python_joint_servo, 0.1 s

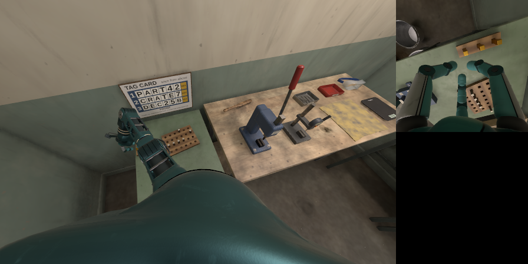R joints -45 47 45 39 -100 71, 405 432 135, 5 9 -99, 92 -40 1, 24, tips 0 -20 152, 18 10 153, -18 10 153. Torso joints 813. Base. Camera 100 9 844, 53 7 -84, 12 -99 0
arm.servo_j([-0.793, 0.824, 0.782, 0.680, -1.752, 1.242])
arm.gripper.move(0.024)
arm.move_thumb(0.000, -0.020, 0.152)
arm.move_index(0.018, 0.010, 0.153)
arm.move_middle(-0.018, 0.010, 0.153)
torso.move(0.813)
base.move(0.000, 0.000, 0.000)

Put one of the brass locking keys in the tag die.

arm.servo_j([-0.795, 0.844, 0.747, 0.687, -1.663, 1.308])
arm.move_index(0.018, 0.010, 0.152)
